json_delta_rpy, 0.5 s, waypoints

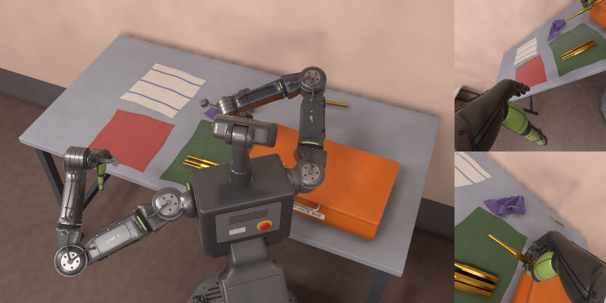R 405 -83 167, -6 4 -100, 74 -66 -7, 11, tips 15 33 124, 21 58 126, 4 58 126, -12 58 121, -28 53 109. L 271 402 231, 0 0 -100, -94 35 0, 96, tips 15 12 123, 21 -106 124, 4 -106 125, -13 -107 122, -28 -104 102. Base. Camera -917 248 1562, 66 -15 -74, -24 -97 -2

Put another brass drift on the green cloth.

{"right": {"position": {"x": -5.9, "y": 76.0, "z": -16.4}, "rotation": {"roll": 0.4, "pitch": -0.1, "yaw": 5.9}, "grip": 0.00, "thumb": {"thumb_x": 2.0, "thumb_y": 21.0, "thumb_z": -8.0}, "index": {"index_x": 0.0, "index_y": -13.0, "index_z": -5.0}, "middle": {"middle_x": 0.7, "middle_y": -7.4, "middle_z": -3.2}, "ring": {"ring_x": 0.1, "ring_y": -0.7, "ring_z": -0.2}, "little": {"little_x": 0.1, "little_y": 0.0, "little_z": 0.0}}, "left": {"position": {"x": -0.4, "y": 0.1, "z": 0.1}, "rotation": {"roll": 0.1, "pitch": -0.1, "yaw": 0.0}}, "base": {"forward": 0.1, "left": 0.3, "turn_left": 0.0}}
